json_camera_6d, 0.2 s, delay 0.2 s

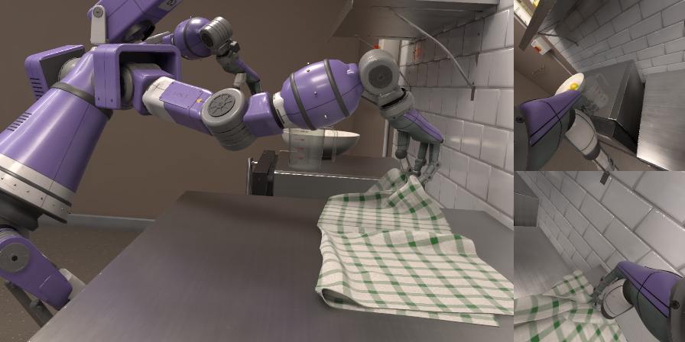R 296 14 1125, -7 99 15, 94 1 33, 0, tips 17 44 122, 26 54 125, 3 51 124, -13 48 122. L -32 -183 1682, -6 99 15, -75 6 -66, 96, tips 15 12 123, 21 -106 124, 4 -106 125, -13 -107 122. Camera 1144, 6 -99 -15
{"right": {"position": [0.296, 0.014, 1.125], "rotation": [-0.327, -0.166, 0.930, 0.943, 0.013, 0.334], "gripper": 0.000, "thumb": [0.017, 0.044, 0.122], "index": [0.026, 0.054, 0.125], "middle": [0.003, 0.051, 0.124], "ring": [-0.013, 0.048, 0.122]}, "left": {"position": [-0.032, -0.183, 1.682], "rotation": [0.656, 0.148, -0.740, -0.752, 0.055, -0.656], "gripper": 0.096, "thumb": [0.015, 0.012, 0.123], "index": [0.021, -0.106, 0.124], "middle": [0.004, -0.106, 0.125], "ring": [-0.013, -0.107, 0.122]}}

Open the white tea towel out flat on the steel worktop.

{"right": {"position": [0.247, 0.002, 1.073], "rotation": [-0.207, -0.157, 0.966, 0.966, 0.125, 0.227], "gripper": 0.000, "thumb": [0.020, 0.070, 0.108], "index": [0.019, 0.035, 0.116], "middle": [0.004, 0.044, 0.120], "ring": [-0.013, 0.047, 0.122]}, "left": {"position": [-0.032, -0.183, 1.682], "rotation": [0.656, 0.148, -0.740, -0.752, 0.055, -0.656], "gripper": 0.096, "thumb": [0.015, 0.012, 0.123], "index": [0.021, -0.106, 0.124], "middle": [0.004, -0.106, 0.125], "ring": [-0.013, -0.107, 0.122]}}
